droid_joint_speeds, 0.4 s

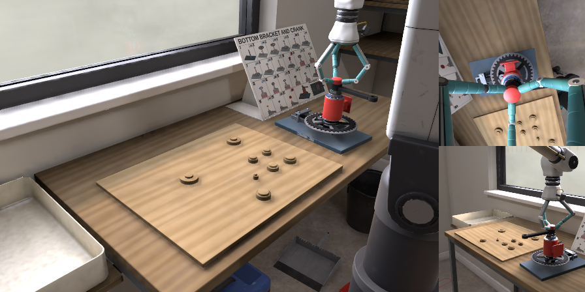R joints 64 104 -91 89 -83 64 45, 280 -651 154, 0 0 -100, -46 89 -1, 26, tips 0 -18 166, 17 10 165, -18 10 164. Torso joints 501. Base. Camera 13 477 532, 46 -76 -46, -86 -52 0

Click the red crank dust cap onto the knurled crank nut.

[0.06, 0.05, 0.04, 0.05, -0.03, 0.10, 0.02, 0.83, 0.000, -0.022, 0.005, 0.029, 0.012, 0.010, -0.030, 0.017, 0.011, -0.006, 0.000, 0.000, 0.000]
